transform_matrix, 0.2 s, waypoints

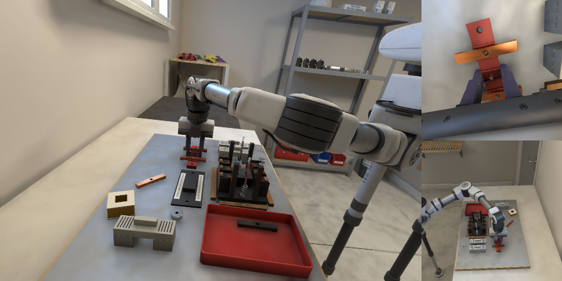R 758 -122 39, 0 0 -100, -100 -1 0, 30. Base. Camera 706 539 364, 0 -93 -38, -99 -5 10
matrix: 0.013 -1.000 0.003 0.758 -1.000 -0.013 -0.002 -0.122 0.002 -0.003 -1.000 0.039; gripper: 0.030
base: 0.000 0.000 0.000

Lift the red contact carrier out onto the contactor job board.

matrix: 0.018 -1.000 0.001 0.758 -1.000 -0.018 0.001 -0.121 -0.001 -0.001 -1.000 0.037; gripper: 0.045
